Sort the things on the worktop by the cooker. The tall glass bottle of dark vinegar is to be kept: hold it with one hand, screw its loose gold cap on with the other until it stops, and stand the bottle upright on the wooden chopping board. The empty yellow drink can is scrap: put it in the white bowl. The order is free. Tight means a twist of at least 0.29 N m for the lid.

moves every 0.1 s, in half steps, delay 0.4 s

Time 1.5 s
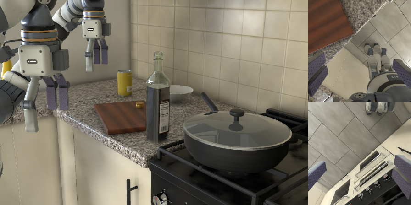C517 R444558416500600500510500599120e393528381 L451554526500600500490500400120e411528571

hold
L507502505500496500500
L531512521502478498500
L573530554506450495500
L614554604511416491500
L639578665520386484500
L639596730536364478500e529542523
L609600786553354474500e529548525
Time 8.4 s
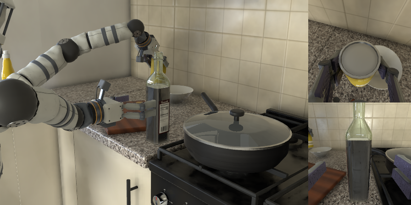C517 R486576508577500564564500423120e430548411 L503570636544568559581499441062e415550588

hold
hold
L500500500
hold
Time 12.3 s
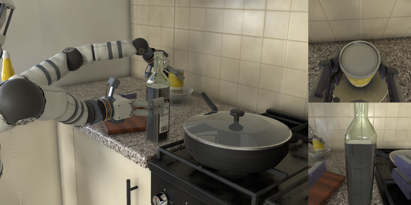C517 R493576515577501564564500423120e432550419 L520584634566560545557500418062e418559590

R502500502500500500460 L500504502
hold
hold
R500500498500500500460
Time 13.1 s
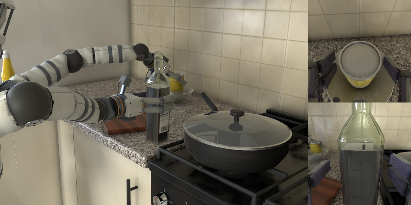C517 R499576520577501564564500423098e433552424 L520588634566560545557500418092e418560591

R498498500500500500490 L498494498
R498492500500500500490 L495486494
R494482497 L487466491
R487470487 L478444486e481486508
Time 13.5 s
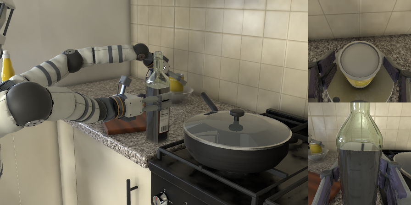C517 R499576520577501564564500423061e433552424 L520588634566560545557500418092e417560591

R473464471502498498500 L467428478498500504500
R455468455 L458426467495500509500
R437480439502496500500e476470430 L450444453488502519500e488480497
R425484428502494500500e469470419 L441468442480502533500e498466484
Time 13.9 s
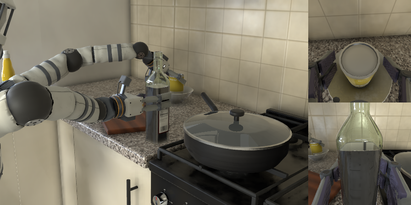C517 R499576520577501564564500423061e433552424 L520586633566560545557500418092e416559591

R419490423500494498500 L432496431473504545500
R417490421500494498500 L427514422468504552500
R419498423500494500500 L422534416464504558478
R428508430502492500500 L420546414461504561500
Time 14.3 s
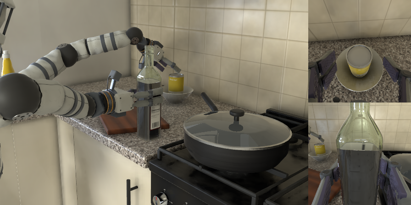C517 R491570513576501565565500424061e429546415 L512573628563565543557500418092e412555592

R445528442502492498500 L422552416462506559500
R465556458502494498500 L429554423464506554500
R481580470500494500500e518566466 L441548438471504546500
R492598479500494500500e526576477 L459536456478502533500e517510490
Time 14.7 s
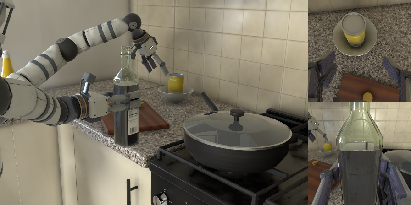C517 R475569498573502568568500427061e421542397 L499574614540587527555501416092e414549588

R496602482500492500500e524582481 L475520473486502520500e512512497
R496602482500494502500
R496596482498494502500 L496504496
R496594484498494502500
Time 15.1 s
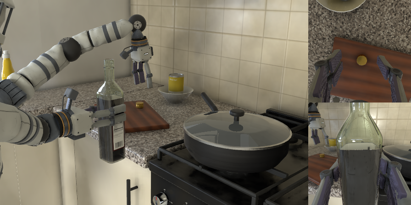C517 R466579488570500571571500430061e420550386 L485583600509599506552501414070e418549585

R496576486
R497554490
R497528494
R500510498500498500500
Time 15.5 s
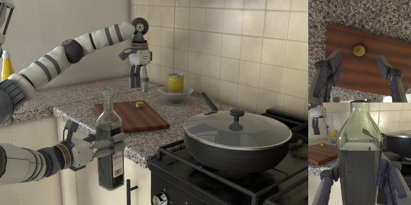C517 R466598485567500574574500433061e424567383 L482586597500600500551500414070e419550585

hold
hold
R498496500
hold
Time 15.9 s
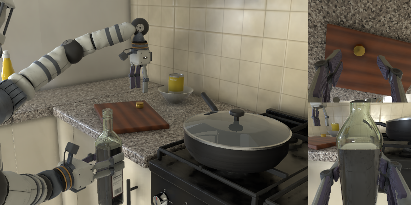C517 R465610483565500576576500435061e424576381 L482586597500600500551500414070e419550585

L498508500
L498516500
L498534500
L500548500
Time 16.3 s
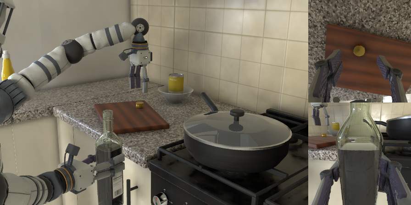C517 R465610483565500576576500435061e424577381 L482586597500600500551500414070e419550585

L498556500
L498554500
L498542500
L500532500
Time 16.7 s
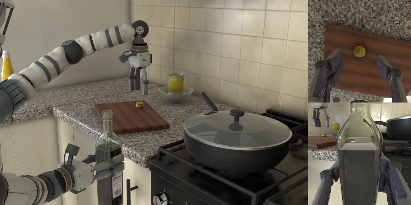C517 R465610483565500576576500435061e424576381 L482589597500600500551500414070e418551586

L500518502
L500512500500500500460
L498504500500500500460
L498502500500500500460
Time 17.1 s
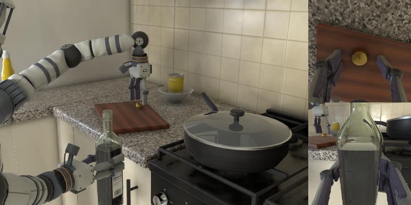C517 R465610483565500576576500435061e424576381 L482599597500600500551500414070e416556590

hold
hold
L500500500500500500460
L500500500500500500460
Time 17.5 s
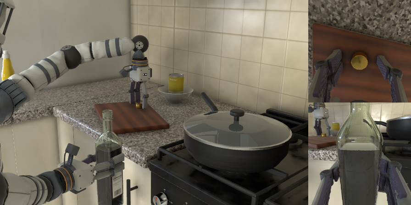C517 R465610483565500576576500435061e424576381 L482602597500600500551500414070e416557590

hold
hold
hold
L500498500
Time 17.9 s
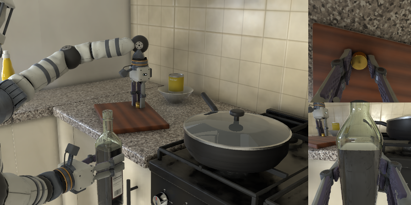C517 R465610483565500576576500435061e424577381 L482602597500600500551500414031e416557591

L500490500
L498478496
L496460484500498500500
L494446468500494500500
L491438441500490500500
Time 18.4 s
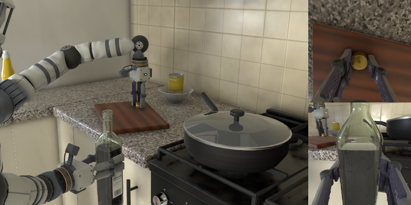C517 R465610483565500576576500435061e424577381 L482602597500600500551500414031e416556590

L488440415500486500500e499474488
L484444393500484500500
L482450379498482502500
L482452373498480502500
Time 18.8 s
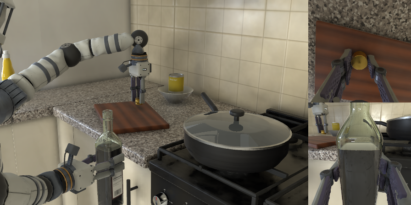C517 R465610483565500576576500435061e424577381 L482594593500600500553500415031e416552589

L481454371498480502500
L479456371498480500500e514462460
L479458370496480500500e517462454
L479460366496480500500e518460446
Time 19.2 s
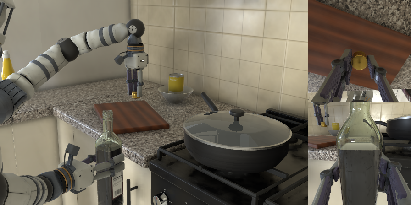C517 R465610483565500576576500435061e424577381 L479585576501600501561500420031e415548586

L481462363496478500500e519456435
L481466365498478500500e518458430
L481468367498480500500e518462424
L481470367498480500500e517466420
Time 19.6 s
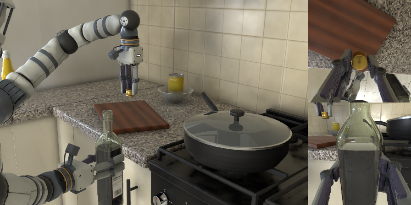C517 R465610483565500576576500435061e424577381 L475576551500600501571501429031e417540579

L481472365498480500500e516468412
L481474365498478500500e512470406
L481480365496478500500e511478400
L481484371496480500500e507486403
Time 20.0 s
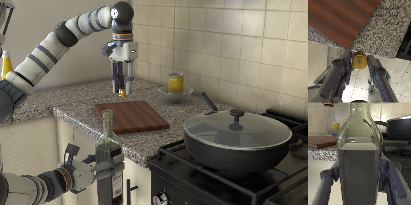C517 R465611483565500576576500435061e424577381 L471569523500600501581501441031e422530561

L485486385498484498500e506492409
L488488413498488498500
L491494443498492498500
L497498472
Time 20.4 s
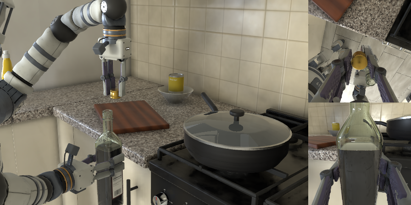C517 R465610483565500576576500435061e424577381 L468564501499600501588501452031e423526547

L499498490498498500500
hold
hold
hold
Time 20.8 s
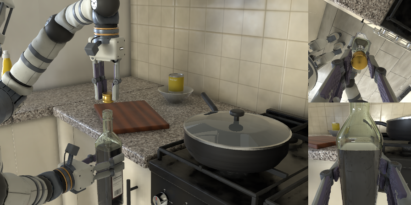C517 R465610483565500576576500435061e424576381 L465562483500600501592501460031e424525532

L500508500
L498518500
L498528502
L498532502
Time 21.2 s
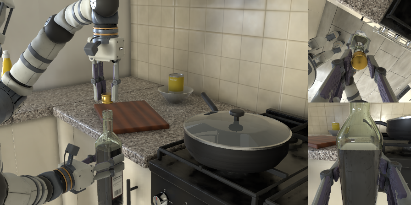C517 R465610483565500576576500435061e424576381 L465562482500600500592500461031e424525531

L498530502
L498524500
L498516500
L500512500
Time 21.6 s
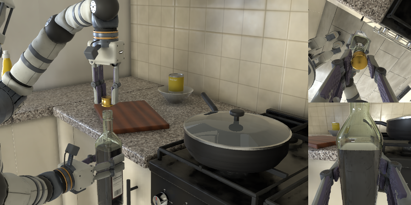C517 R465610483565500576576500435061e424576381 L465565482500600500592500461031e424525533

hold
hold
hold
L498506498
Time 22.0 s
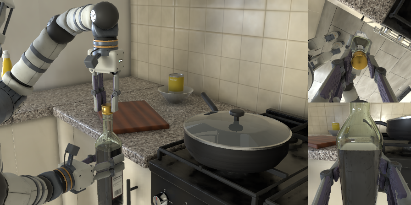C517 R465610483565500576576500435061e424576381 L465570482500600500592500461031e424525535

L498512500
L500514500
L500508500500504498500
L498504500500528500500e511510507
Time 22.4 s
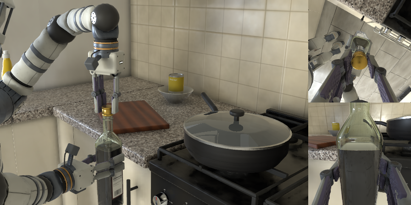C517 R465610483565500576576500435061e424576381 L465571483500600500592500461031e425525535

L498504500500556500500
L500504500502590502500
L498504500502612500500e521522508
L498504500502624500500
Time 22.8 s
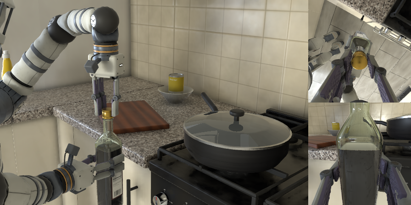C517 R465611483565501576576500435061e424577381 L465573482500600500592500460031e425526536

L498506502500626502500
L498504502502626502500e523524507
L498504502502626500500
L498504502502628500500
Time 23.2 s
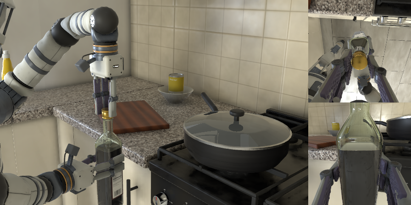C517 R465611483565500576576500435061e424577381 L465573482501600500560500420031e428528537

L498506502502628502500e521526504
L498506502502628500500
L500504502502626500500e510514501
L500504502502628500500e500502502
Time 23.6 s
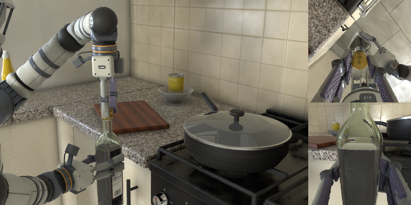C517 R465610483565500576576499435061e424577381 L464573482501600500481500402031e431533539

L500504502502628500500
L498504502502628498500e500500502
L500506502502628500500
L500504504502626500500e496496500
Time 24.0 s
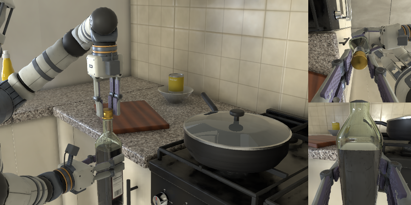C517 R465611483565501576576499435061e424576381 L465573483500600499410500457031e434536540

L502504502502626500500
L500504502502626498500e498496500
L500504502502628498500
L502504502502624498500e498498502
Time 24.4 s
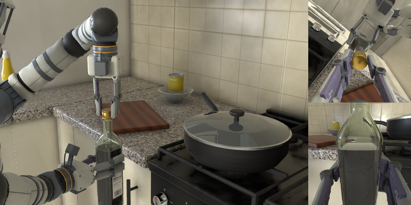C517 R465611483565501576576499435061e424576381 L464573483500600499404501529031e435537540

L502504502502616500500
L502504500502602500500e500500498
L500504500502586500500e498498500
L500504500500568500500
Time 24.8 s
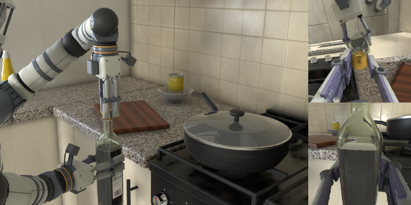C517 R465611483565501576576499435061e424576381 L465573483501600499457501590031e434536540

L500504500500552500500
L500506500500532500500
L500504500
hold
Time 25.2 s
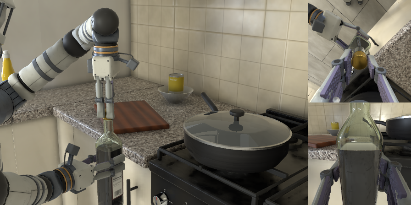C517 R465611483566501575575500434061e425576381 L465574483500600499523501597031e434536540

L500502502502504500500
hold
hold
hold
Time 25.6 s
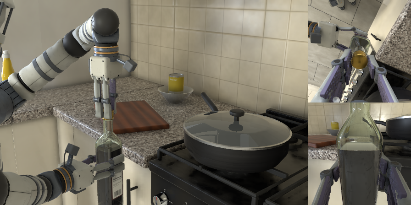C517 R465611483566501575575499434061e425576381 L465574483500600499544501590031e435537540

L498504500500504500529
hold
hold
hold
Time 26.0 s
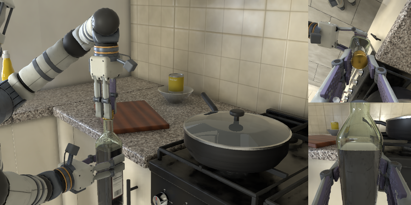C517 R465611483566501575575499434061e425576381 L465574483500600499544500590031e435537540

hold
hold
hold
hold
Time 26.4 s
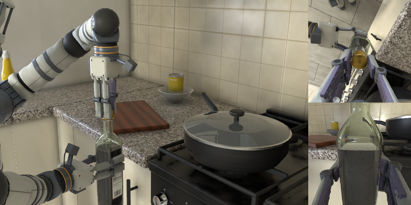C517 R465611483566501575575499434061e425576381 L465574483500600499544501590031e435537540

L500494500
L500484500
L502466502
L505444506500498498500
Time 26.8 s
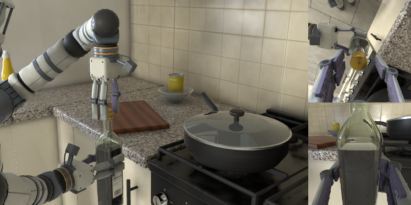C517 R465610483565500576576500435061e424576381 L465574483500600499546500589060e435537540

R498490502 L517424512500496496540
R495480509 L537408524499494494540
R490458519500496500500 L552414532499492492540
R483432530500494500500 L561430539497490490540e475478442
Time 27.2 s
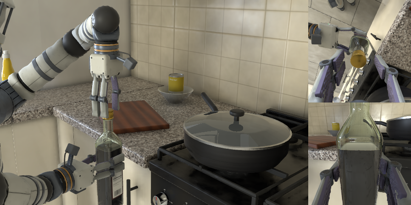C517 R465610483565500576576500435061e424576381 L465571483500600499546501589060e434536539

R478408541500492500500e500424522 L557456538497490490540e478484450
R471392548502490498500e497412528 L544474531499492490540e486492463
R472384552502488498500e489408529 L526486519501496492531e494496481
R471386550502488498500e481412528 L515496508
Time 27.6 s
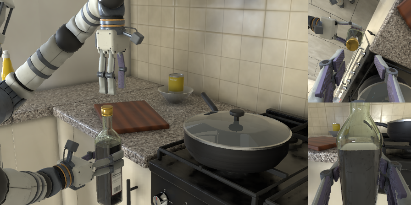C517 R464607485564501577577500436061e425574382 L471555487503600498543501590060e431531532

R476392553502490498500e480418533
R483402560502490498500e485430542
R497424577502490498500e501450562
R512450591502492498500e517470581
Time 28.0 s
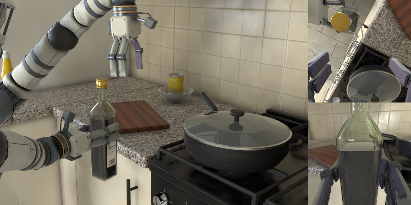C517 R460589493559501580580500441061e424558386 L480549493507600497538500592117e428530524

R526468606502492498500e531490595
R533482615502492498500e534500601
R538490619502492500500
R540492618500492500500
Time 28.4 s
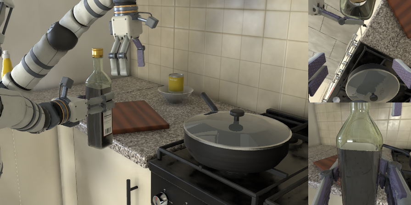C517 R457571505553501584584501447061e421544394 L481549493508600497538499592120e428530523

R539494616500492500500
R539494616500492498500
R536498607500494498500
R533502593500496500500
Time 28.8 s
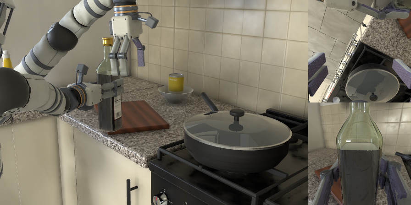C517 R462566527548500587587500452061e427543413 L481549493508600497538499592120e428530523

R526510568500498500500
R517518540502498500500e503534544
R510522519
R505522506
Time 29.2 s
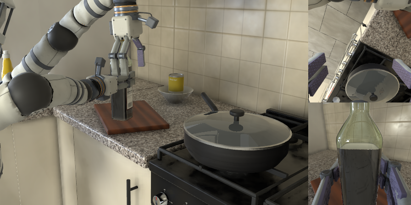C517 R470566550543500590590500457061e431550433 L481549493508600497538499592120e428530523

R504520500
R502512498
L498498500
hold
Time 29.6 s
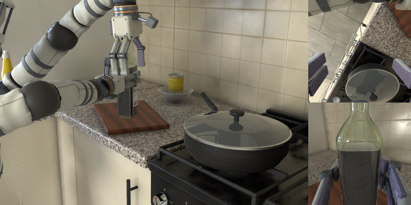C517 R473568560541499591591500459061e432557443 L481549493508600497538499592120e428529524

hold
hold
R500498500
hold
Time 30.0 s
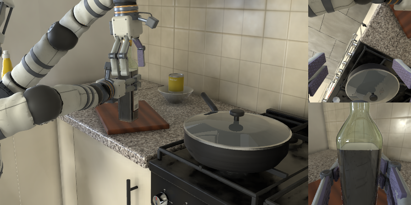C517 R473571560541499591591500459061e433559444 L481549493508600497538499592120e428529524

hold
hold
R500500498502500500527
hold
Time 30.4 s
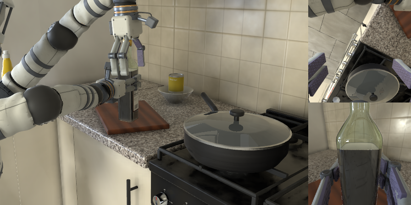C517 R474571560541499591591501459061e433559444 L481549493508600497538499592120e428529524

R500500500500500500500
hold
hold
hold
